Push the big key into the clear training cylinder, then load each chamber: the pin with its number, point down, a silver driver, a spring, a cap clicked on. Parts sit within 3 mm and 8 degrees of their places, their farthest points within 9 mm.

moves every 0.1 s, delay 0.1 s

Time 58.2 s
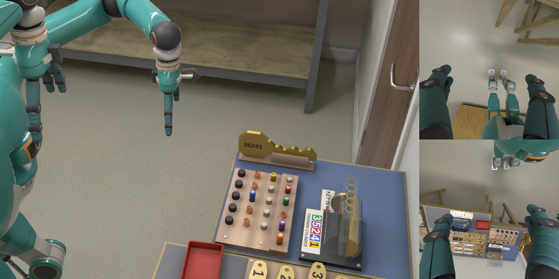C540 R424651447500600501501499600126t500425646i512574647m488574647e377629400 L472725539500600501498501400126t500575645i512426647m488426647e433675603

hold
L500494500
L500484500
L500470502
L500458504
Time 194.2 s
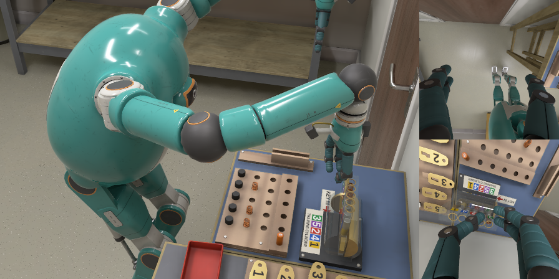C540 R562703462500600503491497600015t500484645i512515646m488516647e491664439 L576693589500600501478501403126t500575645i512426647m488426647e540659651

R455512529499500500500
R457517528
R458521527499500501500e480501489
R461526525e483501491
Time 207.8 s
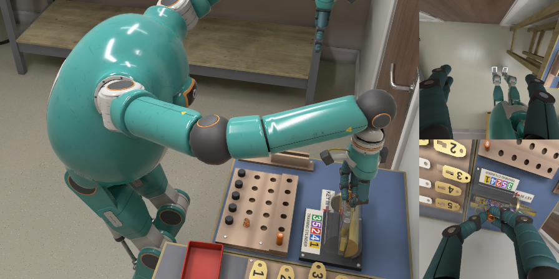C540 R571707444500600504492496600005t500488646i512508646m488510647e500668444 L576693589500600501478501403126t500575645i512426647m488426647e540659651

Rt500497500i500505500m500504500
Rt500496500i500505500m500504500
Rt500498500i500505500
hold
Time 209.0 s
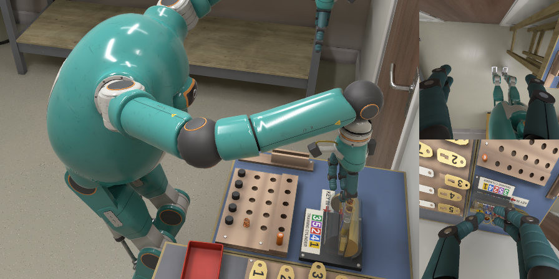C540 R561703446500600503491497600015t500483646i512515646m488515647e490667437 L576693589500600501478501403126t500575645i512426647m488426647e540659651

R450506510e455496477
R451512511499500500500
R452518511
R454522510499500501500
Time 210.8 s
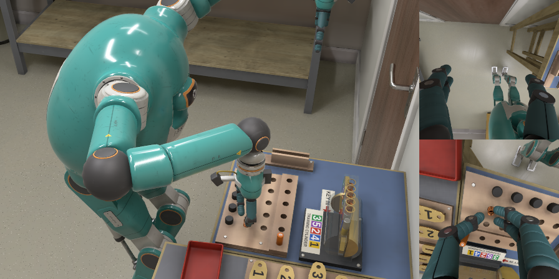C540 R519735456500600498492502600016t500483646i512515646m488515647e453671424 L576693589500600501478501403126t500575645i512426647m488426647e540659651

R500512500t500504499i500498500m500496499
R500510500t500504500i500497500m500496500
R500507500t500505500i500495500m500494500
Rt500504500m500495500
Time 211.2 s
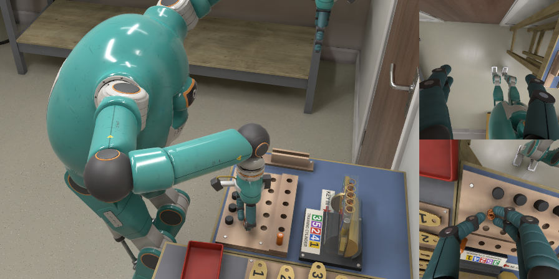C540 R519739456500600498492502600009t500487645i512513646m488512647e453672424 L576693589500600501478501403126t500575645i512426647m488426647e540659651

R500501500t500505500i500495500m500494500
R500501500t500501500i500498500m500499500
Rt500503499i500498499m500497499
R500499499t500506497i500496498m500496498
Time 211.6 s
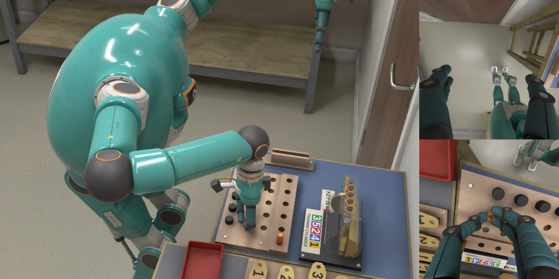C540 R519740456500600498492502600005t500488646i512511647m488509647e453672424 L576693589500600501478501403126t500575645i512426647m488426647e540659651

R501494499t500508496m500495497
R502486499t500508497i500494498m500494498
R504475499m500494498
R508465498
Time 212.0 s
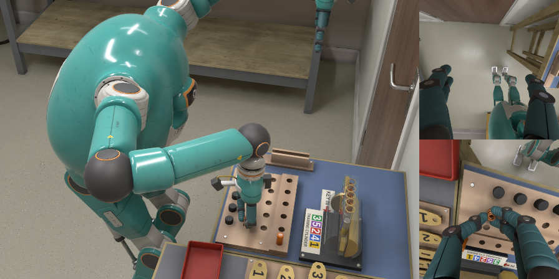C540 R520736455500600498492502600002t500490645i512511646m488508646e453671424 L576693589500600501478501403126t500575645i512426647m488426647e540659651

R516458495501500500500e511492503
R525455492e521491505
R533457489501500500500
R538462488501500501500
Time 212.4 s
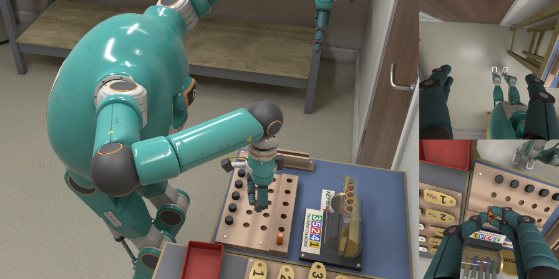C540 R528717453500600500491500600002t500490645i512511647m488507646e461668426 L576693589500600501478501403126t500575645i512426647m488426647e540659651

R543466486501500500500
R547471485501500500500
R550477484501500500500e545493520
R551482484501500500500
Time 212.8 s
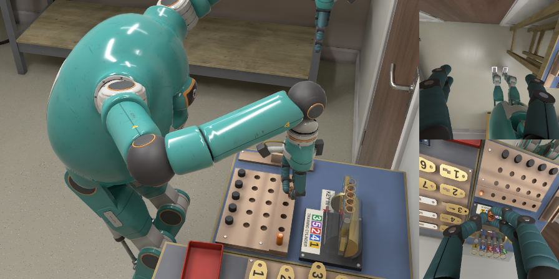C540 R547704446499600503491497600002t500490645i512511647m488507646e480666432 L576693589500600501478501403126t500575645i512426647m488426647e540659651

R550489484
R547497484500500499500
R535506488
R521513492
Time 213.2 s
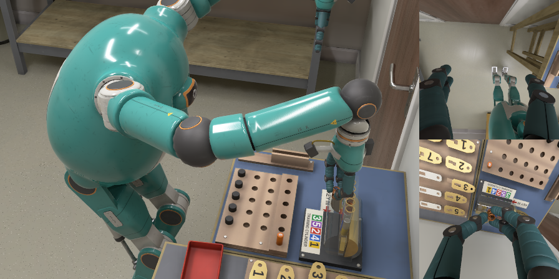C540 R567700440499600505491495599002t500490645i512511647m488507646e498666444 L576693589500600501478501403126t500575645i512426647m488426647e540659651

R510511495
R503505498
R501502500
hold
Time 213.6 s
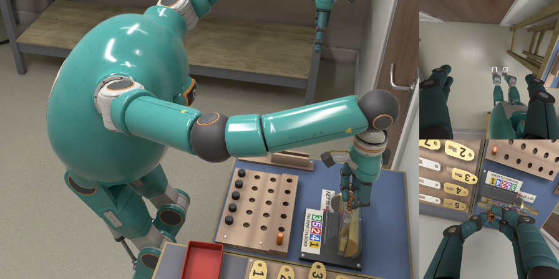C540 R570703438500600504491496600002t500490645i512511647m488507646e500667445 L576693589500600501478501403126t500575645i512426647m488426647e540659651

hold
hold
hold
R499502500
R499504500
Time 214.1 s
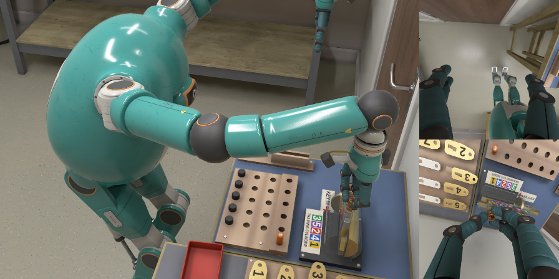C540 R570704438500600504491496600002t500490645i512511647m488507646e500667444 L576693589500600501478501403126t500575645i512426647m488426647e540659651

R500505500
R500505500
R500505501
R500505500
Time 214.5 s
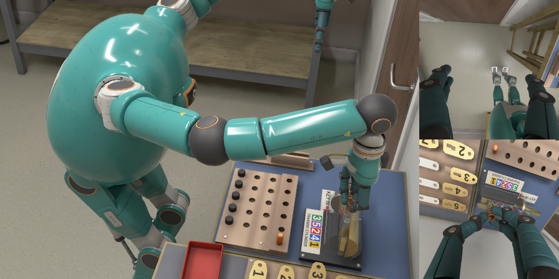C540 R570706439500600504491496600002t500490645i512511647m488507646e499668444 L576693589500600501478501403126t500575645i512426647m488426647e540659651

R500503500
hold
hold
hold
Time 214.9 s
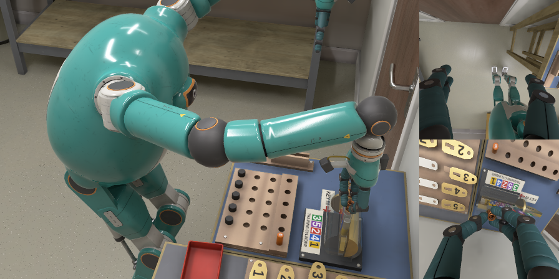C540 R570707439500600504491496600002t500490645i512511647m488507646e499669443 L576693589500600501478501403126t500575645i512426647m488426647e540659651

Rt500505497i500495498m500497498
Rt500500499i500499499m500502499
Rt500495500i500503500m500507500
Rt500494501i500505500m500508501
Rt500494501m500509501
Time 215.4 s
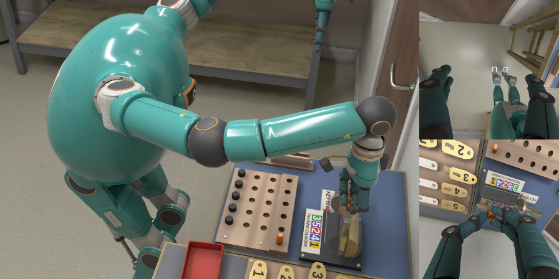C540 R570707439500600504491496600009t500486645i512513647m488512646e499669443 L576693589500600501478501403126t500575645i512426647m488426647e540659651

Rm500505501
Rm500502500
hold
R498497502t500497500i500503500m500502500
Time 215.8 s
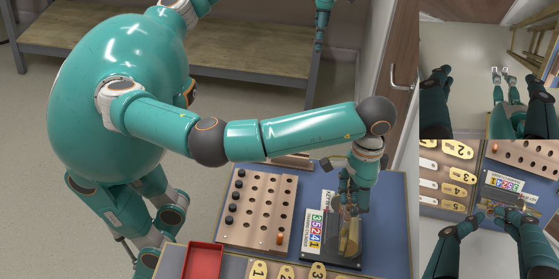C540 R570707439500600504491496600016t500483646i512516647m488516647e499669443 L576693589500600501478501403126t500575645i512426647m488426647e540659651

R495493506
R489490512500504500500
R481491520500510500500e483491489
R477494525500515500500m500501500
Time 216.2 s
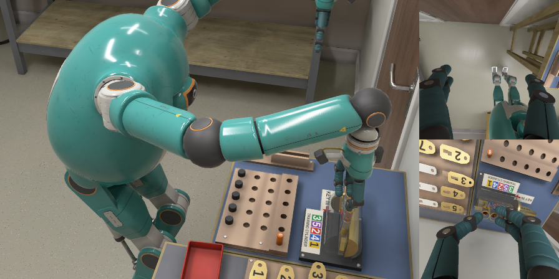C540 R566704444500600503498497600021t500480646i512518647m488518647e494667440 L576693589500600501478501403126t500575645i512426647m488426647e540659651

R475498526501518500500
R476499526501519500500
R476502526500519501500
R477503527500520501500
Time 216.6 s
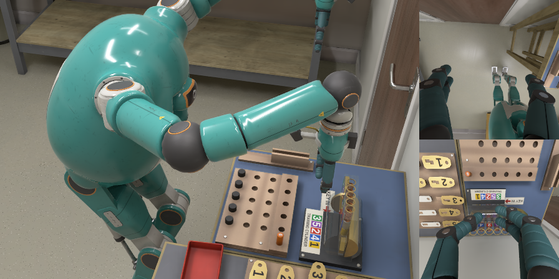C540 R556703455501600503525497597021t500480646i512519647m488518647e486665435 L576693589500600501478501403126t500575645i512426647m488426647e540659651

R477504527501520501500
R476505526501520500500
R476506525500520500500
R477507526500520501500e490495497
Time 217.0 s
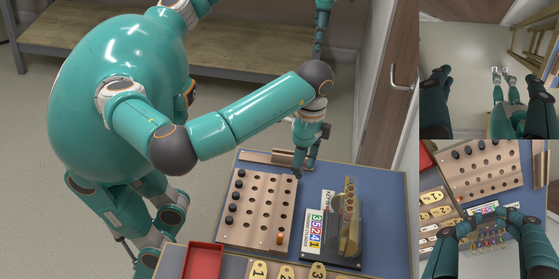C540 R546705467502600502552497585021t500480646i512519647m488518647e480665433 L576693589500600501478501403126t500575645i512426647m488426647e540659651

R477508526500520501500
R477509525501519501500
R477511524501519501500
R478512525500520500500
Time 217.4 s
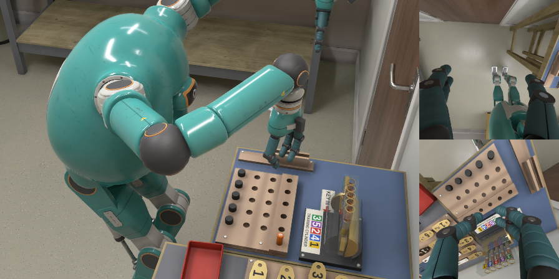C540 R536709478501600502574498567021t500480646i512519647m488518647e477663432 L576693589500600501478501403126t500575645i512426647m488426647e540659651

R478513525500520500500
R479515524500520500500
R479517523501520501500
R480519522501520501500
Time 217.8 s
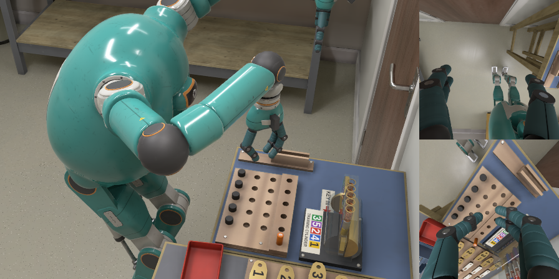C540 R526717489501600501592499539021t500480646i512519647m488518647e477663432 L576693589500600501478501403126t500575645i512426647m488426647e540659651

R481522520500520501500e504498502
R483525519500517500500
R485529517500512500500
R489531512501507500500
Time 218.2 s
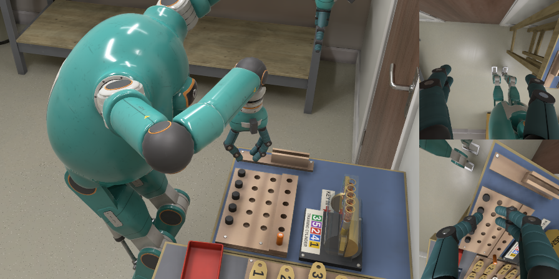C540 R519726497501600500598499520021t500480646i512519647m488518647e480664433 L576693589500600501478501403126t500575645i512426647m488426647e540658651

R494528507501503500500
R497520503
R499511501
hold
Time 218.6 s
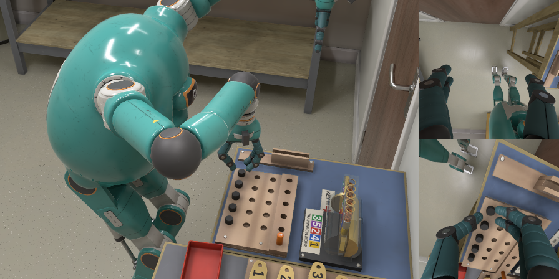C540 R518735498501600500599499517021t500480646i512519647m488518647e483667433 L576693589500600501478501403126t500575645i512426647m488426647e540659651

hold
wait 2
R501505500
R501509500t500501500m500499500
R500511500t500505498i500497499m500497499
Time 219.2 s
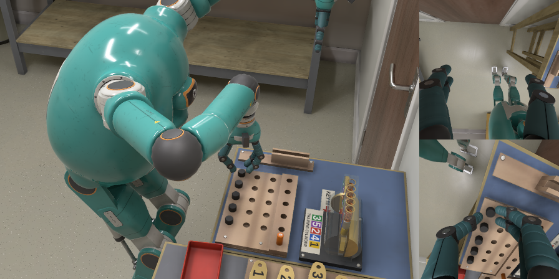C540 R518737498501600500599499517021t500480646i512519647m488518647e483668433 L576693589500600501478501403126t500575645i512426647m488426647e540659651

R500509500t500504500i500497500m500496500
R500506500t500505500i500495500m500495500
R500503500m500496500
R500503500t500504500i500495500m500495500
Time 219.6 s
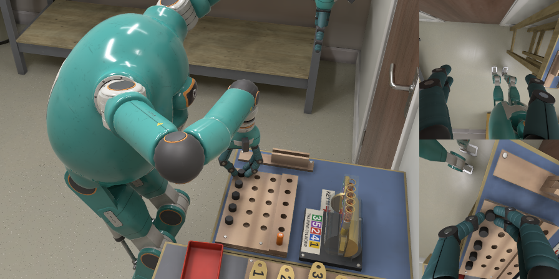C540 R518740498501600500599499517013t500485646i512515647m488515647e484669433 L576693589500600501478501403126t500575645i512426647m488426647e540658651

Rt500501500i500495500m500500499
Rt500503499i500498499m500497499
R501502500t500506498i500496498m500495498
R501496499
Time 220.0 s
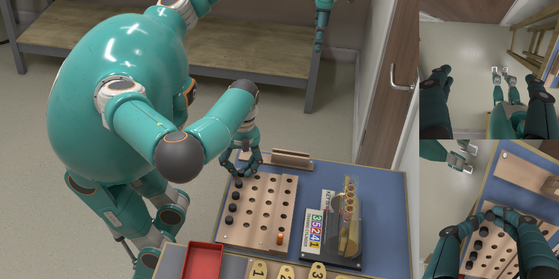C540 R518740498501600500599499517012t500485645i512514647m488514647e484669433 L576693589500600501478501403126t500575645i512426647m488426647e540659651

R501488498
R503477496t500506498
R507468492e489486500
R514461485e488485501
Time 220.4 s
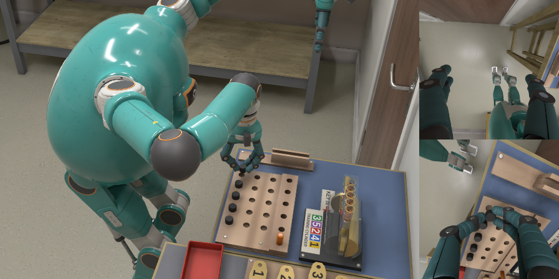C540 R520731497501600501599499517011t500486645i512513646m488514647e481666433 L576693589500600501478501403126t500575645i512426647m488426647e540659651

R521458478
R525461472
R528465468499500500500
R531470466
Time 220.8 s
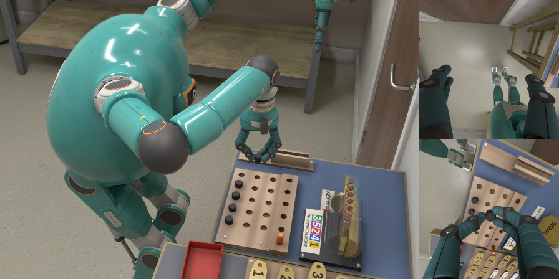C540 R529714485501600501599499517011t500486645i512513646m488514647e477662432 L576693589500600501478501403126t500575645i512426647m488426647e540659651

R533473464
R534477462
R535480461e510496506
R536483461
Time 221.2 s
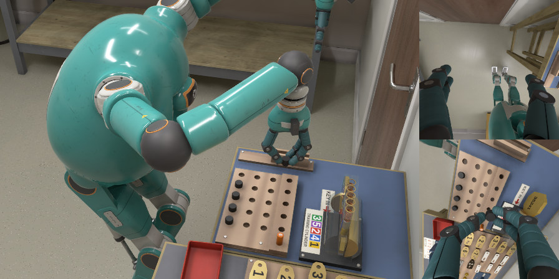C540 R544704469501600501598499517011t500486645i512513646m488514647e480662434 L576693589500600501478501403126t500575645i512426647m488426647e540659651

R537486460
R537491459
R537493459
R536498461
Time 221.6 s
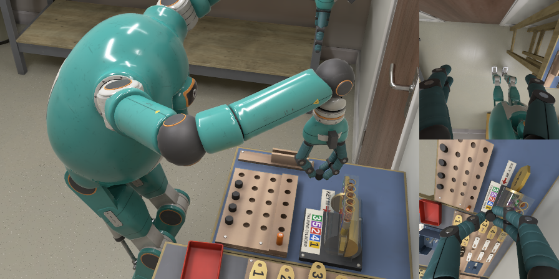C540 R559699451501600501598499517011t500486645i512513646m488514647e488662438 L576693589500600501478501403126t500575645i512426647m488426647e540658651

R532505465
R524512474
R515515484
R507512493
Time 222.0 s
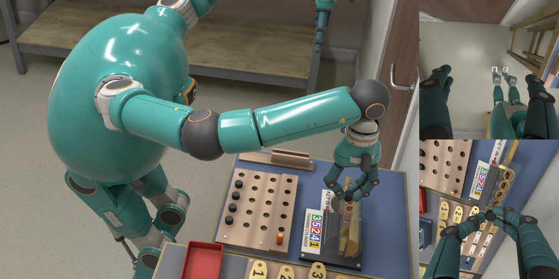C540 R569703440501600501598499517010t500486645i512513646m488514647e497665443 L576693589500600501478501403126t500575645i512426647m488426647e540658651

Rt500503499i500497499m500496499
R500501501
R500501500
R500501500m500497499
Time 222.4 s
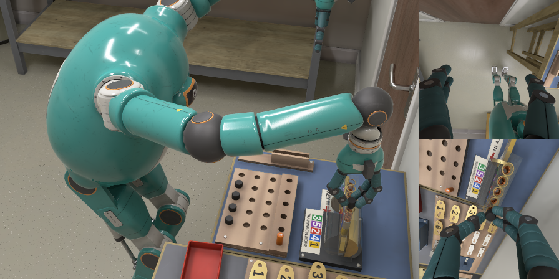C540 R570704439501600500598499517011t500486645i512513646m488514647e497665443 L576693589500600501478501403126t500575645i512426647m488426647e540658651

hold
hold
hold
R500502500
R501504500e498499500
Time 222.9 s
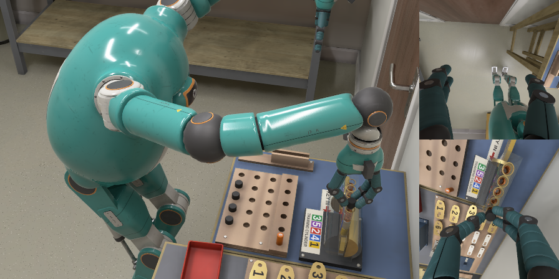C540 R569704439501600500598499517011t500486645i512513646m488514647e497666443 L576693589500600501478501403126t500575645i512426647m488426647e540658651

R501504500e498499500
R500503500e499501499
R500504500e498501499
R500505500
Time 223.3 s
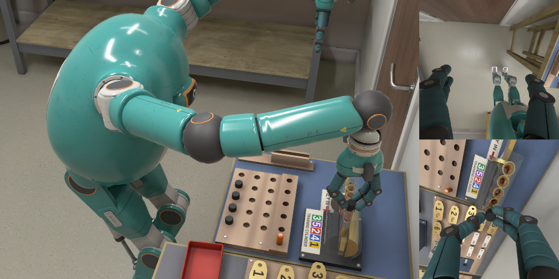C540 R570706439501600500599499517011t500486645i512513646m488514647e497666443 L576693589500600501478501403126t500575645i512426647m488426647e540659651

R500504500
R500504500
R500503500
Rt500504498
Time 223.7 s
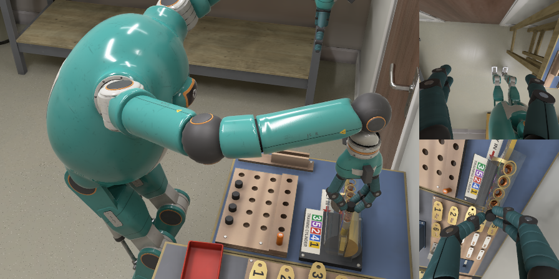C540 R570707439502600500598498517010t500486645i512513646m488513647e496666442 L576693589500600501478501403126t500575645i512426647m488426647e540659651

R500500500t500505498m500496499
Ri500497499
hold
hold
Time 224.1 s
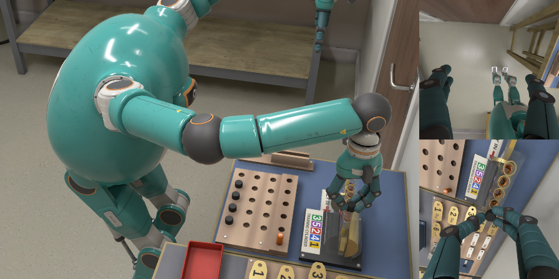C540 R570707439501600500599499517010t500486645i512513646m488514647e496666442 L576693589500600501478501403126t500575645i512426647m488426647e540659651

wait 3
Rt500502499i500498499m500498499
Rt500499500i500501500m500501500
Rt500498500i500502500m500502500
Rt500497500i500503500m500503500
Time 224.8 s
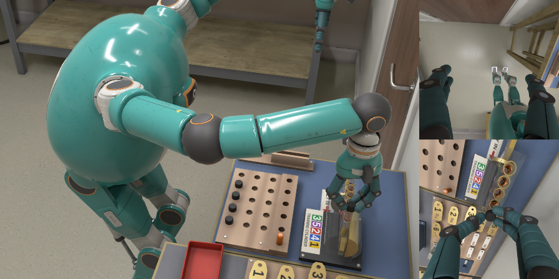C540 R570707439501600500599499517013t500485645i512514646m488515647e496666442 L576693589500600501478501403126t500575645i512426647m488426647e540659651

Rt500497500i500504500m500504500
Rt500497500
Rm500503500
Rm500501500
R501496500500500499500t500499500
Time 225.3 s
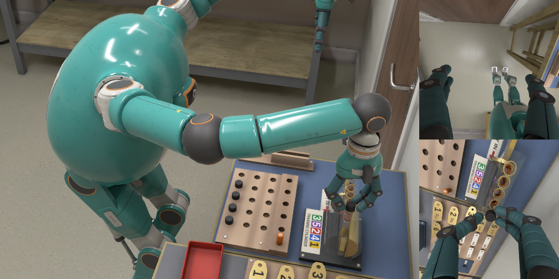C540 R570707439501600500599499517020t500481645i512518646m488519647e496666442 L576693589500600501478501403126t500575645i512426647m488426647e540659651

R502490500500500498500
R506486501501500497500
R511486502501500497500
R512492502500500498500
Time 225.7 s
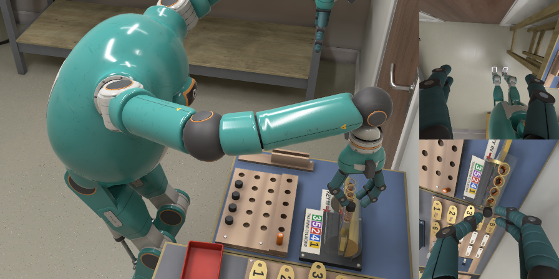C540 R572702440505600501598495517021t500481645i512518646m488519647e498664444 L576693589500600501478501403126t500575645i512426647m488426647e540659651

R510501502500500498500
R506504501
hold
R501500500
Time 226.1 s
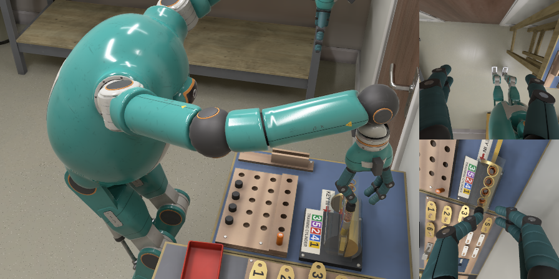C540 R575703440507600501598493517021t500481645i512518646m488519647e500665446 L576693589500600501478501403126t500575645i512426647m488426647e540659651

hold
hold
R500502500
R500505500
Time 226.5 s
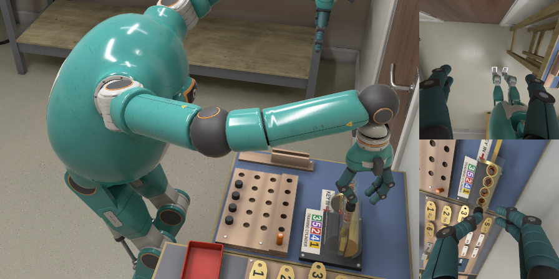C540 R575703440507600501598493517021t500481645i512518646m488519647e500665446 L576693589500600501478501403126t500575645i512426647m488426647e540659651

R500507500
R500508500
R500510500
R501512500t500498502
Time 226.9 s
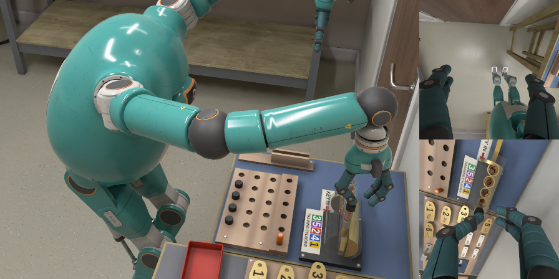C540 R575704440507600501598493517018t500483644i512518646m488519647e499666445 L575693589500600501478501403126t500575645i512426647m488426647e540658651

R502513500t500496502
Rt500495503
hold
Rt500493504
Rt500492504
R503507501t500492505
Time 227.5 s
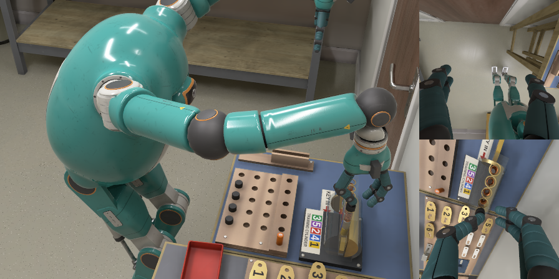C540 R574704440507600501598493517018t500484643i512518646m488519647e500666445 L575693589500600501478501403126t500575645i512426647m488426647e540659651

R503499501t500491505
R500494502t500491504
R495491505t500492503
R486489511t500497501
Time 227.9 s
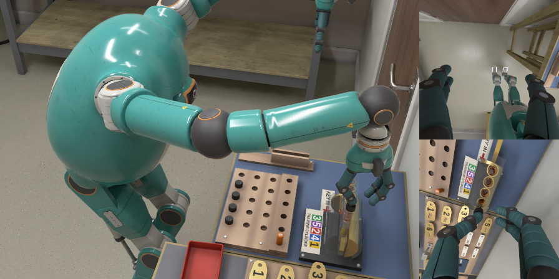C540 R575703441506600501598494517025t500477648i512518646m488519647e499665445 L576693589500600501478501403126t500575645i512426647m488426647e540659651

R475491519t500503498e477492484
R467497525t500505497e470493480
R462502529500500501500e470496481
R460505532500500502500t500503499e472498484
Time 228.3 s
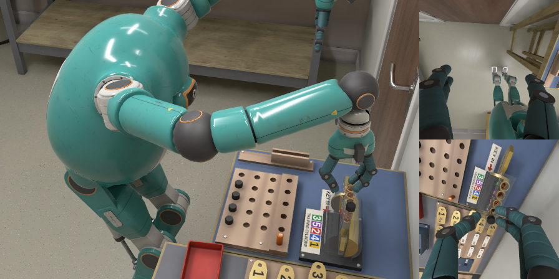C540 R562700451507600501598493517022t500479646i512518646m488519647e487662438 L576693589500600501478501403126t500575645i512426647m488426647e540658651

R460508532
R460510532
R461513531501500502500
R461516531
